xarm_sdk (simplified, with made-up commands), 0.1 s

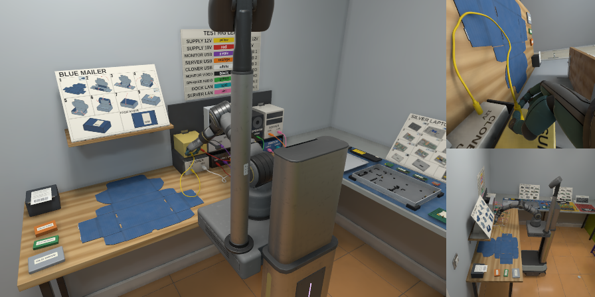R 635 -1 124, 57 0 -82, 1 100 0, 2, tips 16 27 91, 16 46 92, 6 38 52. Base. Camera -630 546 753, 79 -46 -40, -51 -86 -1
arm.set_servo_cartesian([635.1, -1.1, 124.0, -179.9, 35.0, 179.7])
arm.set_gripper_position(26)
arm.move_thumb(15.6, 26.9, 91.0)
arm.move_index(16.1, 46.2, 91.7)
arm.move_middle(5.7, 37.7, 52.5)
base.move(0.0, 0.0, 0.0)

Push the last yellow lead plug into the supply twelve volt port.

arm.set_servo_cartesian([635.7, -1.7, 124.1, -179.9, 35.0, 179.8])
arm.set_gripper_position(0)
arm.move_thumb(16.7, 38.4, 85.0)
arm.move_index(17.1, 38.2, 86.7)
arm.move_middle(5.7, 37.8, 52.4)
base.move(0.0, -0.2, 0.0)
